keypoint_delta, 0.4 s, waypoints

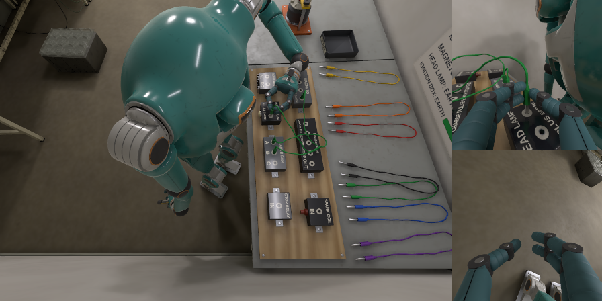R -390 1220 209, -54 74 40, 8 -43 90, 17, tips 0 -18 145, 12 16 146, -12 16 146. L 146 709 444, -50 4 -86, -86 4 50, 5, tips 0 12 145, 12 -9 146, -12 -11 146. Base. Camera 1580, -5 93 36, 100 5 0

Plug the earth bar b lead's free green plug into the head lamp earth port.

R500500500500502496500498504t500500500i500500501m500500501 L499502499505501497496502501t500484493i500511495m500512495 B500500500
